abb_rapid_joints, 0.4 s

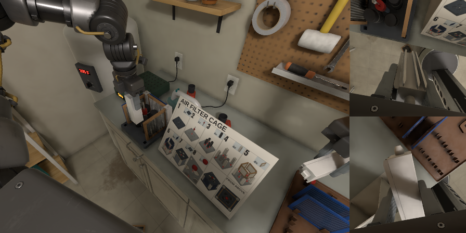R joints 122 34 -115 118 -72 21 40, 470 -240 1200, 0 0 -100, -74 -67 0, 35. L joints 129 47 -129 115 -71 19 -47, 470 359 1187, 0 0 -100, -34 -94 0, 36. Torso joints 887. Base. Head 25 46. Camera 124 34 1584, 63 29 -72, 42 -91 0
T_ROB_R: MoveAbsJ [122.4,33.6,-115.5,117.8,-71.7,20.5,39.6], vmax, fine, tool0;
T_ROB_R: g_MoveTo 35.4;
T_ROB_L: MoveAbsJ [128.5,46.6,-128.9,115.2,-70.9,19.2,-46.9], vmax, fine, tool0;
T_ROB_L: g_MoveTo 35.6;
Set_torso [886.8];
Set_base [0.0,0.0,0.0];
Set_head [24.6,45.9];

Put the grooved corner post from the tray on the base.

T_ROB_R: MoveAbsJ [122.5,33.6,-115.4,117.9,-71.7,20.6,39.7], vmax, fine, tool0;
T_ROB_R: g_MoveTo 23.5;
T_ROB_L: MoveAbsJ [121.7,46.0,-129.9,107.6,-68.3,15.7,-52.4], vmax, fine, tool0;
T_ROB_L: g_MoveTo 24.3;
Set_head [24.6,46.0];
